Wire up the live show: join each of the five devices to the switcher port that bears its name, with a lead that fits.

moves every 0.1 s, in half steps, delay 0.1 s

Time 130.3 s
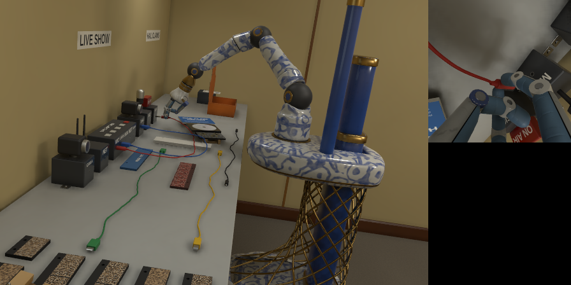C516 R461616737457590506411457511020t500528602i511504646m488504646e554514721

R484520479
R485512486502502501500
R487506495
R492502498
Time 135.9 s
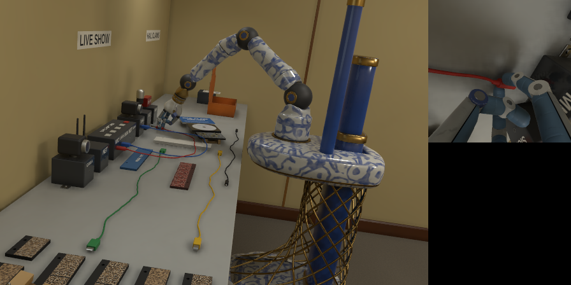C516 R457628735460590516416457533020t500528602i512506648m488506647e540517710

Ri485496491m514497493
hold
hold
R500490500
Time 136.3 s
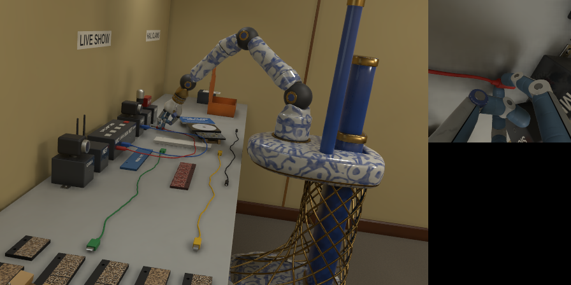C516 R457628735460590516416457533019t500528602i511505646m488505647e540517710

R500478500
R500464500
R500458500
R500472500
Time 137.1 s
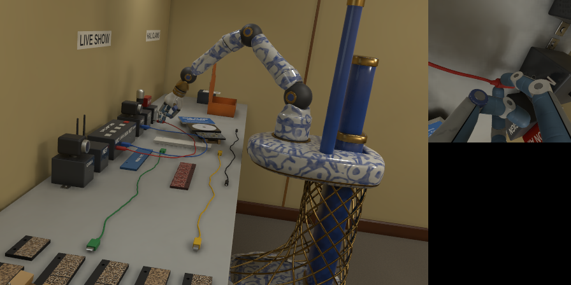C516 R457620735460590516416457533019t500528602i511504646m488504647e543513709

R514486511500484500500
R520476517500476500500
R523470520500470500500
R521472519500472500500
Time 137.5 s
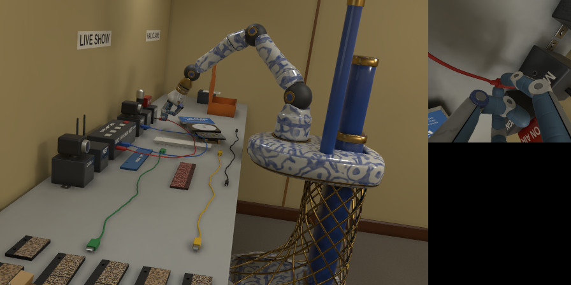C516 R460617737459590511412457521019t500528602i511504646m488504647e549512714

R514480515497480501500
R508490507497488501500
hold
hold
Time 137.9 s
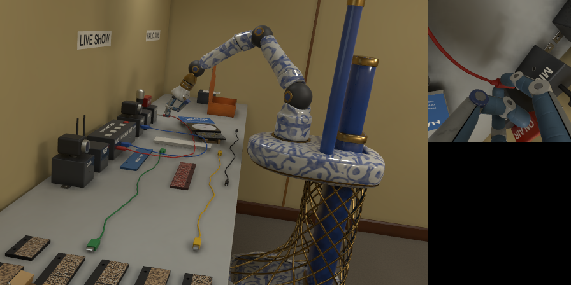C516 R463613740458590505410457510019t500528602i511504646m488504647e557513722

hold
R495506492500502500500
R490514485502504501500
R487520478502504501500
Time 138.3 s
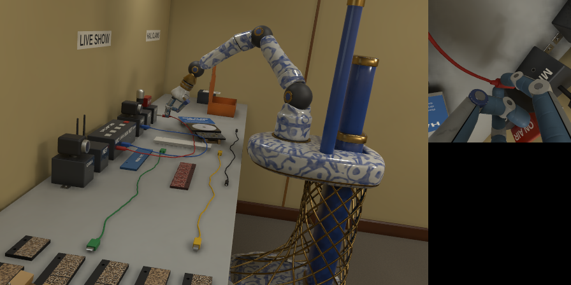C516 R462615738457590506410457511019t500528602i511504646m488504647e555513721

R486520476501506503500
R485520477
R484518479502504501500
R485512486
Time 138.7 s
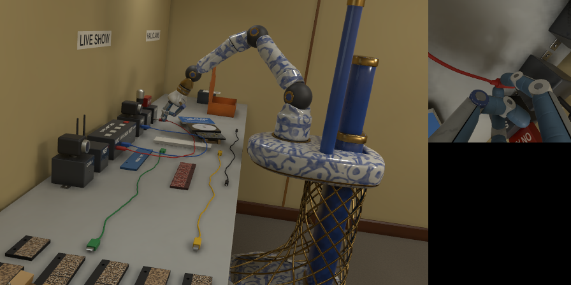C516 R459619733457590508411456514019t500528602i511504646m488504647e549514717

R486506492
hold
R497500501
hold
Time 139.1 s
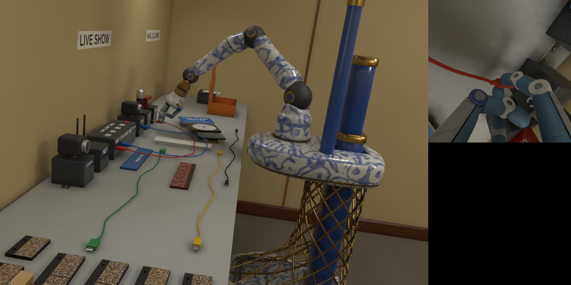C516 R457620732457590508411456514019t500528602i511504646m488504647e548515716

hold
R499500502
R497502501
R495502501
R492500502
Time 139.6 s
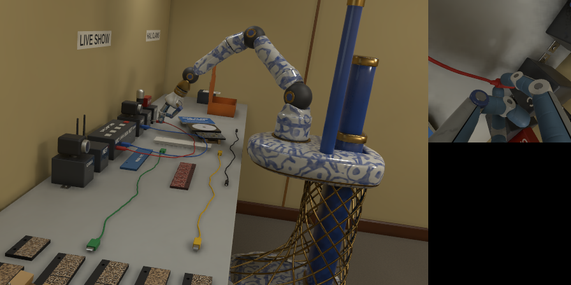C516 R456620733457590508411456514019t500528602i511504646m488504647e547515716

R488498500
R487498502
R486500501
R486500501
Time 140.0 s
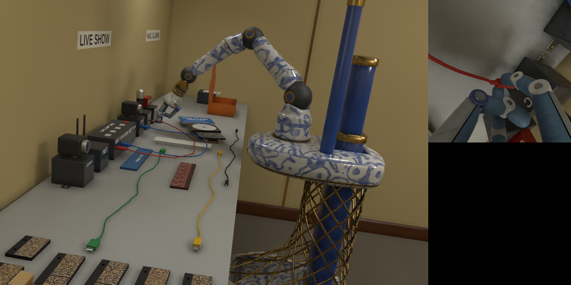C516 R454620733457590508411456514019t500528602i511504646m488504647e546517716

R487500502
R490498501
R491500499
hold
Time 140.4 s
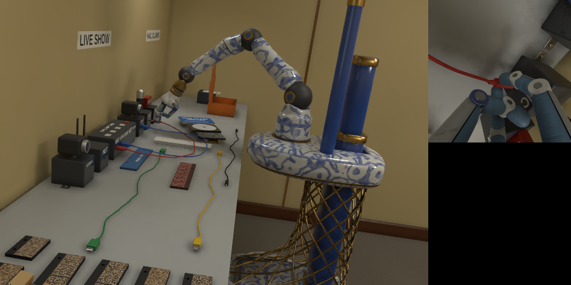C516 R452620733457590508411456514018t500528602i511501645m488502646e545518716

hold
R497498501
hold
R500504504
R501508505
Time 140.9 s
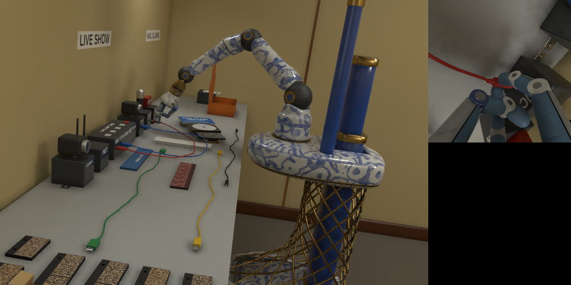C516 R452620733457590508411456514018t500528602i511500645m489502646e545518716

Ri499506502m501504501
Ri498511503m502507501
Ri497515503m502509501
Ri494516502m504510501
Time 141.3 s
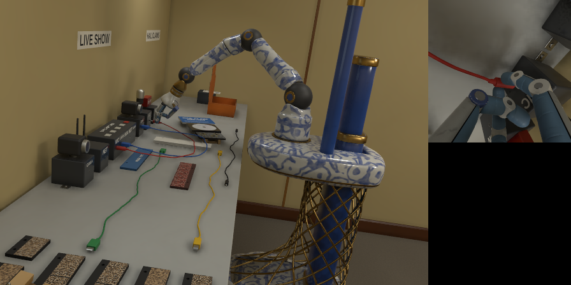C516 R452621733456590508411456514021t500528602i513506648m489506647e545518716

Ri502513501m497508500
Ri506507499m492505499
Ri509499497m488501498
Ri511490496m494497499
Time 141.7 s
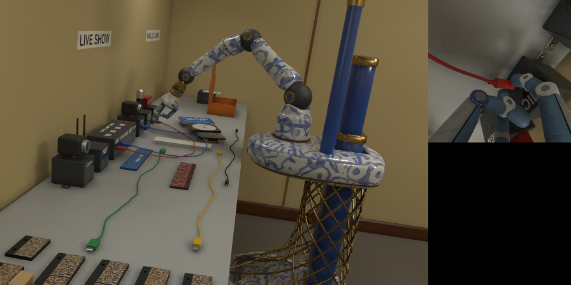C516 R452621734457590508411456514034t500528602i517518649m484515647e545519717

Ri503491497m500496500
Ri497496499
hold
Ri496501501
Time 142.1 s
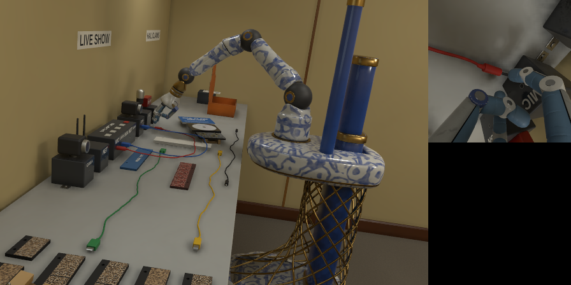C516 R452621734457590508411456514032t500528602i521510646m482511647e544519717

hold
hold
R508518498500498504500
R516536496500496507500
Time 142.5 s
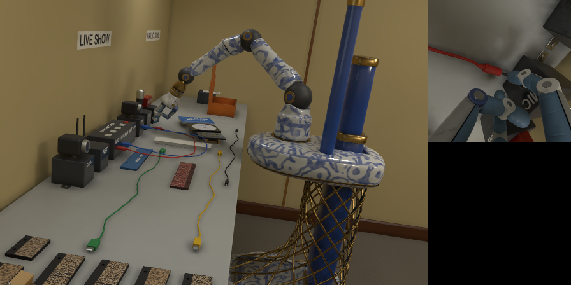C516 R452622734456589508412455514031t500528602i519510647m482511647e544519717

R522546494501494510500
R520542493501494510500
R512526495
R505510499499498502500
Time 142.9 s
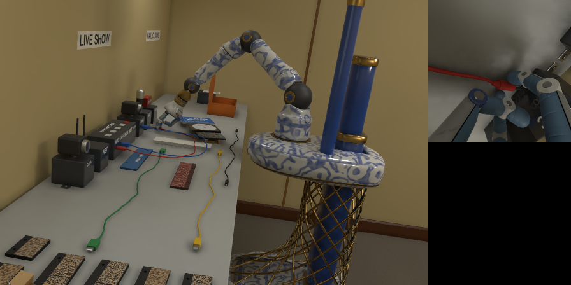C516 R456630733450586507414449510032t500528602i518512647m482512647e544520718

Ri501496500m500497499
Ri501494500m500495499
Ri493490499m508491499
Ri487487498m514488498
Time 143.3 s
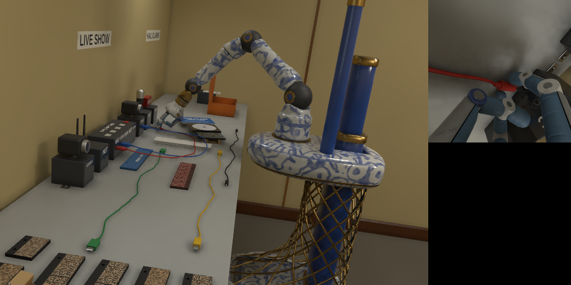C516 R456630733449586506415448510032t500528602i518513647m482512647e545520718

hold
Ri493490498m506492499
Ri497492498m502494499
Ri498492498m501494499
Ri499492499m500494500
hold
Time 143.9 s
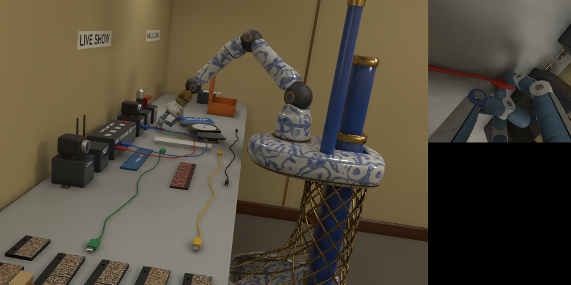C516 R456629733448585506415448510023t500528602i513509649m488508649e545519718

hold
hold
Ri495495496m503496496
Ri493493493m505495494
Ri492491492m506493493
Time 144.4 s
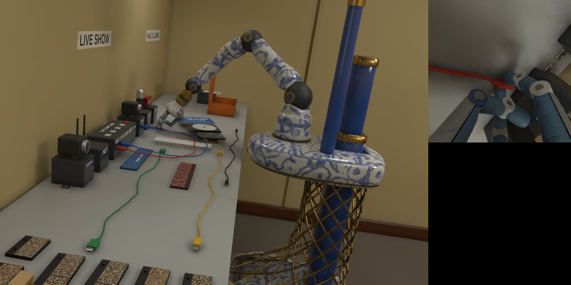C516 R456629733448585506415448510024t500528602i513509648m487509648e545519718

Ri489488490m509490491
Ri488486491m512488492
Ri487486493m514488494
Ri486488496m514491497
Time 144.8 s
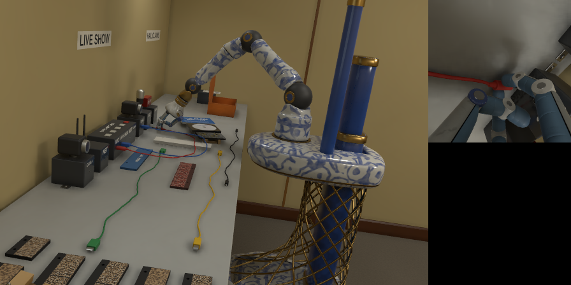C516 R455629733448585506415448510020t500528602i511504644m488504645e545519718

Ri487491498m514494499
Ri486494498m515496498
Ri485496496m517498496
Ri485498494m518500493
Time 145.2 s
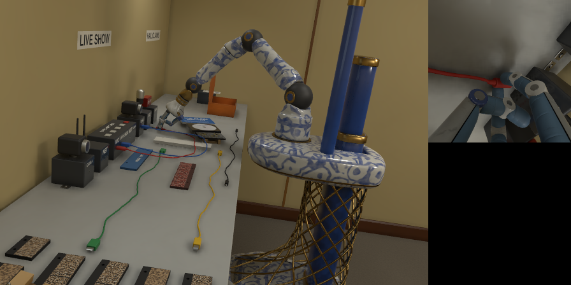C516 R456628733448585507415448510019t500528602i511504649m488504650e546519718

Ri485500491m519501490
Ri489504493m514504492
R497508501i491505494m512506493
R496494500
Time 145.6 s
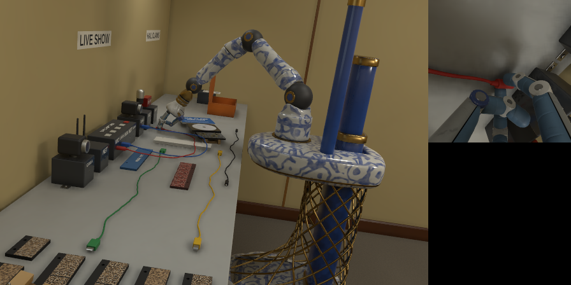C516 R457629733449586506415448510023t500528602i512509648m489509648e546519718

R496472500i497495499m502494498
R500458500i494490498m502487497
R500470500i491487496m503483495
R500490500i489490495m506487495
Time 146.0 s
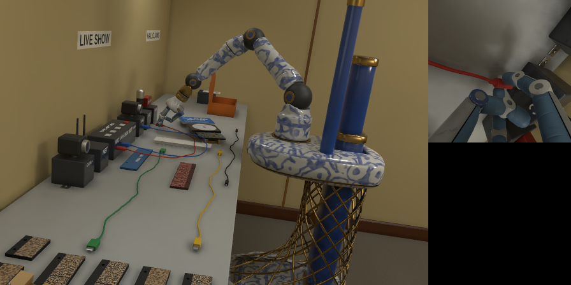C516 R456623733450586506414449510021t500528602i512504647m487503647e548517718

Ri488496495m510495496
Ri489505496m514506497
hold
hold
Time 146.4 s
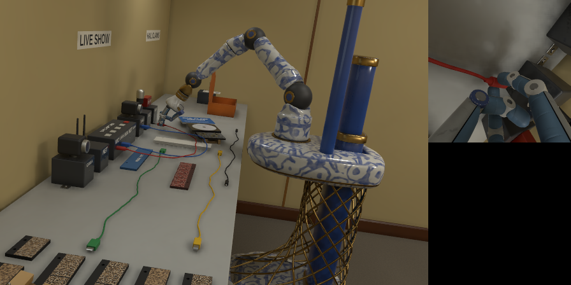C516 R456623733450586506414449510019t500528602i511503647m488501647e548516718

Ri499504499m503507499
Ri498505498m505510498
Ri496505497m506511497
Ri493503496m508507496
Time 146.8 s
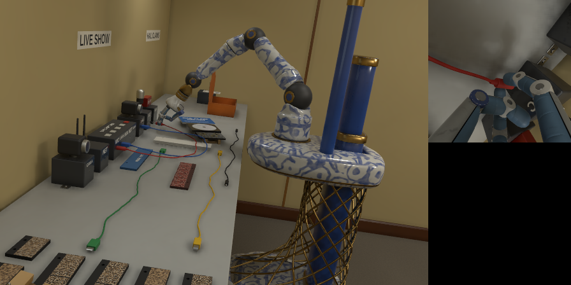C516 R456623733450586506414449510024t500528602i513509647m489511647e548516718

Ri491499495m509500496
Ri488495495m510491496
hold
hold
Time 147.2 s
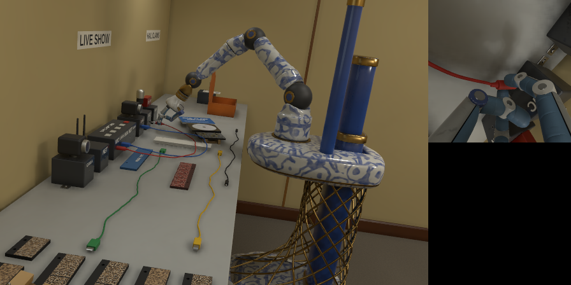C516 R456623733450586506414449510023t500528602i512508646m489510647e548516718

hold
hold
R504496500500506496500
R507492500501510491500
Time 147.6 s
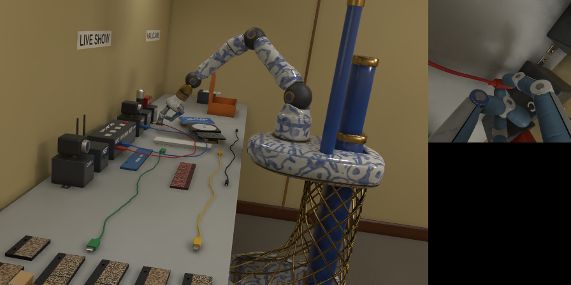C516 R456623733450586506414450510021t500528602i511506646m488507647e548516718

R504488498501508491500
R498490499
R497494501501502498500
R498498499
